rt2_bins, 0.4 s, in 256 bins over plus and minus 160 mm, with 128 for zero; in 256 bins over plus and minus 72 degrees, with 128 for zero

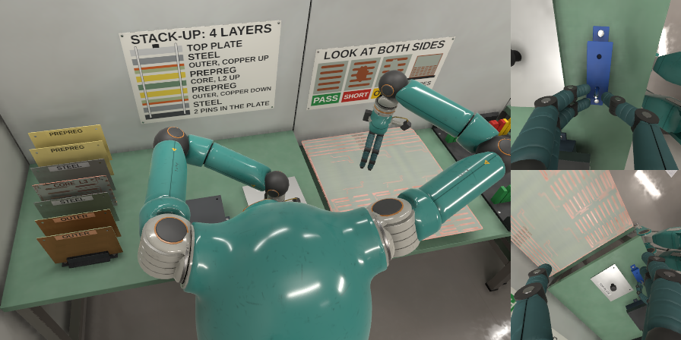R 393 -344 271, 1 1 -100, -91 42 -1, 126, tips 0 -75 146, 12 74 147, -12 74 147. L 292 -40 45, 7 -2 -100, -99 -9 -7, 15, tips 0 17 145, 12 -16 147, -12 -15 146. Base. Camera -394 135 1115, 65 -11 -75, -13 -99 3

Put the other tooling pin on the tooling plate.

0 128 128 128 128 128 128 0 128 128 128 128 128 128 128 128 128 128 128 128 128 128 128 255 128 123 128 128 134 128 128 133 128 128 128 128
